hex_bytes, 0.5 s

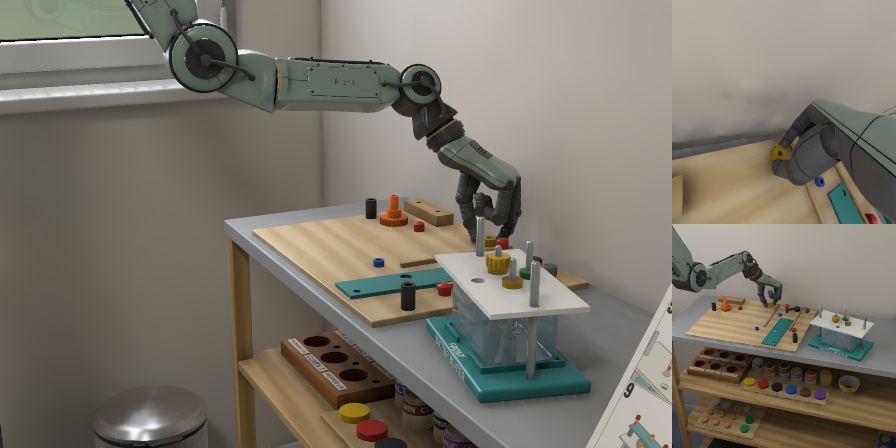R 243 448 1475, 0 100 0, 93 0 -37, 9, tips 19 36 148, 21 76 150, 8 53 83, -13 48 74. Camera 477, 0 28 96, 100 1 0

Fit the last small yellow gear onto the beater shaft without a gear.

7D580B78F800800800FFF80C7FB8048008008008018007C28008187C0
